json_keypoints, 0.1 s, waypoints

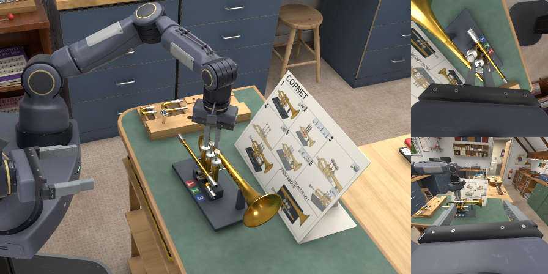R 292 -263 399, 86 48 -15, 50 -86 13, 110. L 547 83 192, 0 0 -100, -98 18 0, 16. Base. Camera 542 -982 1130, -1 76 -65, 99 7 7
{"right": {"points": [188.3, -321.5, 416.2, 259.2, -207.9, 390.1, 324.4, -319.0, 407.1]}, "left": {"points": [547.7, 82.7, 312.1, 529.9, 85.9, 192.1, 565.0, 79.6, 192.1]}, "base": [0.0, 0.0, 0.000]}

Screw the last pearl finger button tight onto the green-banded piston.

{"right": {"points": [188.7, -322.2, 415.7, 259.7, -208.6, 389.7, 324.9, -319.8, 406.7]}, "left": {"points": [547.9, 82.1, 312.5, 526.7, 85.6, 192.5, 568.9, 79.8, 192.4]}}
